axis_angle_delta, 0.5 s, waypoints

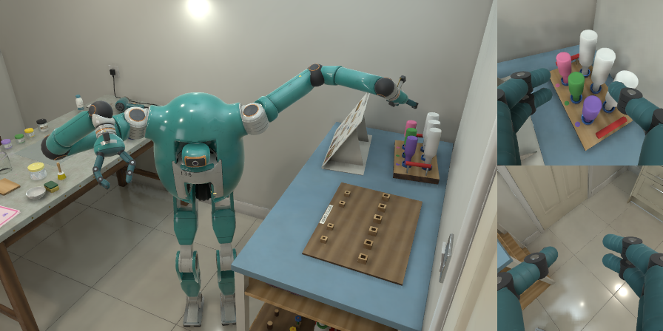R 529 -203 349, 72 26 -64, 34 -94 0, 47, tips 0 -32 145, 12 31 147, -12 32 146. L -6 876 339, -54 65 -53, 77 64 -1, 60, tips 0 39 145, 12 -38 147, -12 -38 146. Base. Camera 1615 143 1037, -86 4 -51, 5 100 -1

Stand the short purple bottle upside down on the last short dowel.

done
